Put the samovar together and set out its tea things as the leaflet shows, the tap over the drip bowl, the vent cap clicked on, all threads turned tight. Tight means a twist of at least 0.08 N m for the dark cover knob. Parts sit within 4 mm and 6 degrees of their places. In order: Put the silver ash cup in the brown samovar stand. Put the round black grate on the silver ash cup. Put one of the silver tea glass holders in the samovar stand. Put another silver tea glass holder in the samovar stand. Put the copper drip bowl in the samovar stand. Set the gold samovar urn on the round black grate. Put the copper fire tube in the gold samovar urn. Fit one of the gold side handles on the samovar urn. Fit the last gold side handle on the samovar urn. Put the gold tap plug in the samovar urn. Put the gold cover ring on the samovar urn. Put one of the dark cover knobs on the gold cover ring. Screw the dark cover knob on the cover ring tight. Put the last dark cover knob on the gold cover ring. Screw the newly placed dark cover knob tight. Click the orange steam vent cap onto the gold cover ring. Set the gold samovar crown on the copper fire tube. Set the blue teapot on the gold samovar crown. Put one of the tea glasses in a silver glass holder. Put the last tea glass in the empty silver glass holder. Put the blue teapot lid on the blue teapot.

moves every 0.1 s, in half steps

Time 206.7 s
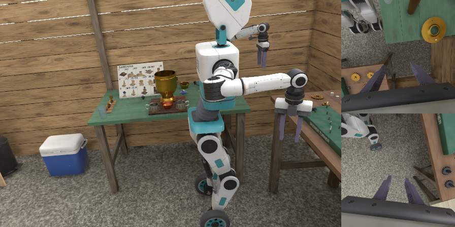C526 R608652480500600500588500453046e537590486 L648642706500600500498500600084e593595748

B429500500
B429500500
B431500500
B433500500
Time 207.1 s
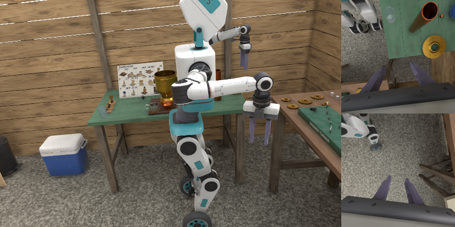C526 R577652480500600500588500453046e506590485 L617642705500600500498500600084e562595748

B436500500
B440500500
B445500500
B450500500
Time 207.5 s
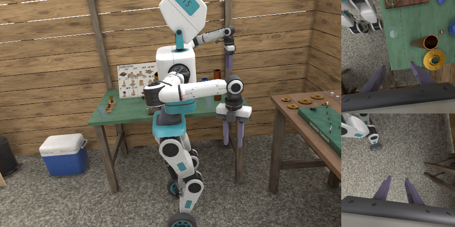C526 R554652479500600500588500453046e479590484 L593642704500600500498500600084e536595747

B455500500
B462500500
B469500500
B476500500
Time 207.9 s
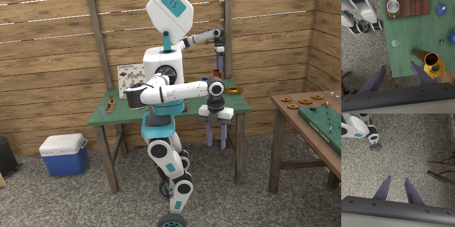C526 R537652479500600500588500453046e462590484 L576642704500600500498500600084e518595747

B484500500
B492500500
B498500502
B500500507
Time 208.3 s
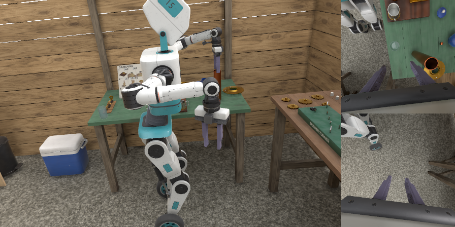C526 R532652479500600500588500453046e458590484 L572642704500600500498500600084e514595747

B501500513
B501500520
B501500527
R502500500 B500500534
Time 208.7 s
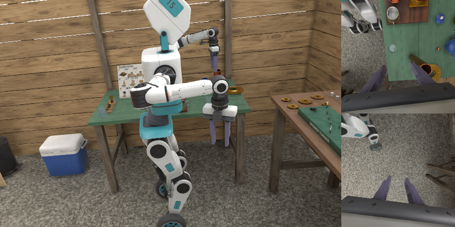C526 R541652483500600500591500458046e466590484 L567642710500600500492500600084e507595749

B501500540
R500500502 L498500502 B501500546
R502500502 B502500552
B502500557
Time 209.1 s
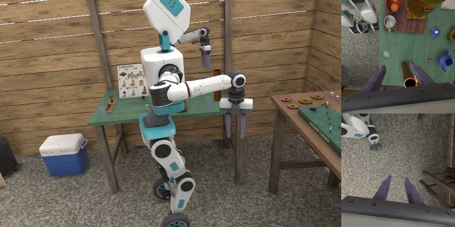C526 R562652496500600500596500473046e485590484 L551642725500600500476500597084e488595753

B502500562
B502500567
L498500500 B502500571
B503500574
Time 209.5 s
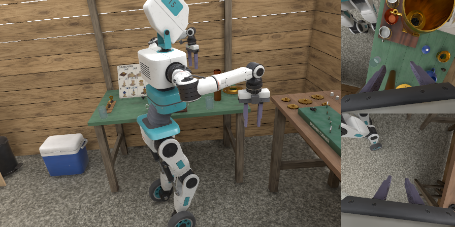C526 R586652518500600500600500494046e513590490 L528642740500600500457500590084e461595755

B503500577
B503501579
R500500502 B503501581
B503500583
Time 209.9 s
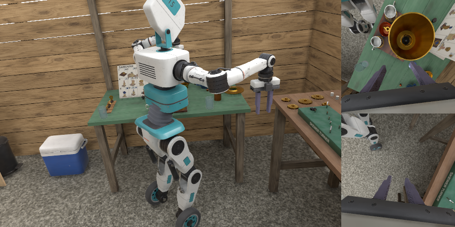C526 R608652550500600500598500518046e543590505 L498642751500600500436500577084e430595749

B502500584
B502500584
B503500583
B503500582
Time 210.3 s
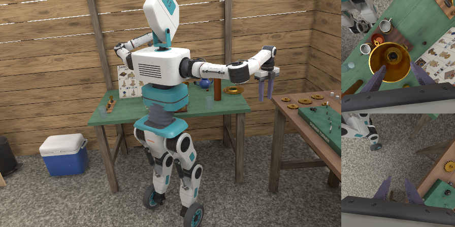C526 R620652583500600500592500540046e570590528 L468642754500600500421500561084e398595735

R502500500 B503500581
B503500579
B503500575
B502501572
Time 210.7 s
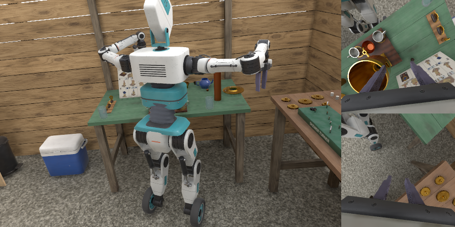C526 R625652625500600499578500563046e590590555 L433642749500600500407500537084e374595715

B502501569
B502500564
B502500559
R502502498 B502500554
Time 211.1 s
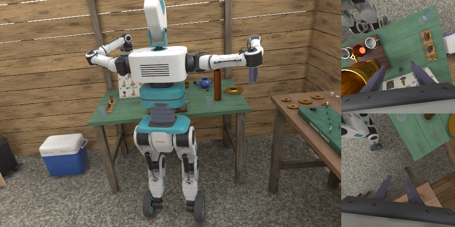C526 R622652655500600499564500576046e600590580 L409642740500600500402500519084e357595694

R500500498 B502500549
L500500500 B502500543
B501500537
L502500502 B501500530
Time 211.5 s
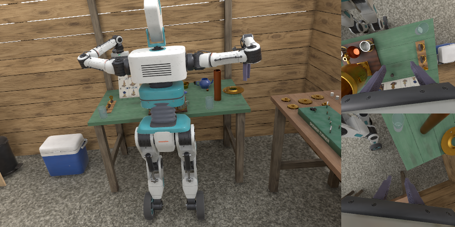C526 R616652673500600499554500584046e605590598 L395642732500600500400500507084e348595679

R500500498 B501500524
B501500517
R502500498 L502500500 B500500510
R502500498
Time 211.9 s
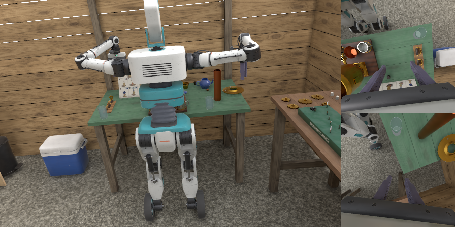C526 R614652680500600500551500586046e606590605 L390642729500600500400500502084e345595673

hold
hold
hold
hold
B502500500
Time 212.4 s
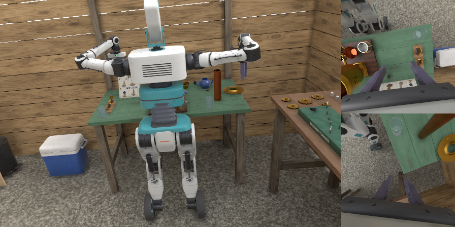C526 R614652679500600500551500586046e605590605 L391642729500600500400500502084e345595673

B512500501
B527500503
B541500505
B550500507
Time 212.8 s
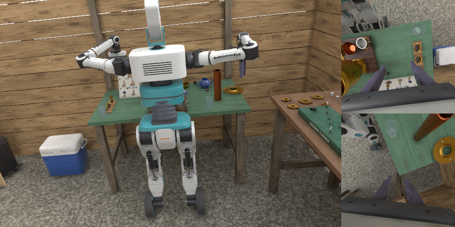C526 R614652691500600500550500587046e606590616 L390642738500600500400500501084e345595682

B552500507
B547501506
B535501504
B519500502
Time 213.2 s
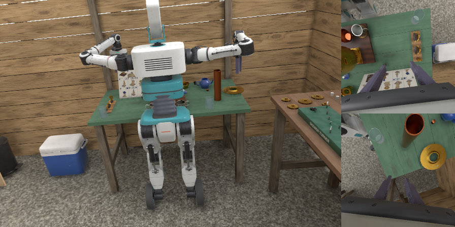C526 R612652714500600499548500588046e606590639 L388643757500600499400500500084e344595700

hold
hold
hold
hold
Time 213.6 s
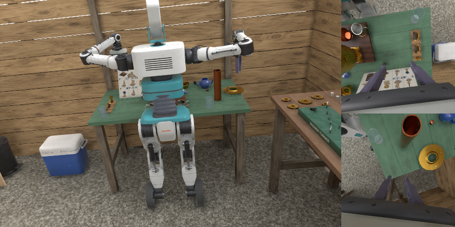C526 R613652715500600500548500588046e606590640 L388642758500600500400500500084e344595701

hold
hold
hold
R490498504502504502506
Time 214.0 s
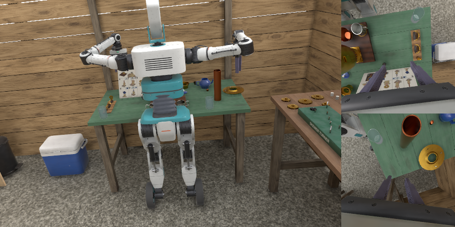C526 R612652715500600500549500587046e606590640 L388642758500600500400500499084e344595701

R478496510506508504537
R458490520516518510500
R438484531524530518538
R422480539532542528500
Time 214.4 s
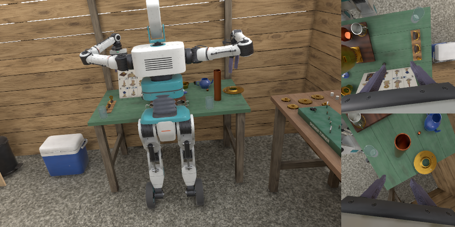C526 R602649720491599514563494577084e605590637 L388642758500600500400500499084e344595701

R414478547538550538500
R418478543534546538500e475518448
R430478537526536532500e482520462
R450484527516522522500
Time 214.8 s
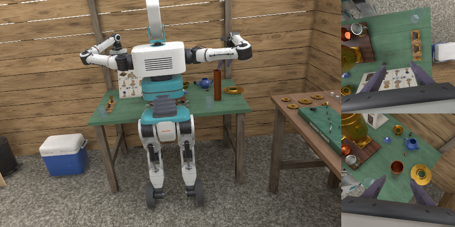C526 R585644729477588541585498553084e600593627 L388642758500600500400500499084e344596701

R472492516508510512500
R488496506
hold
R500500500
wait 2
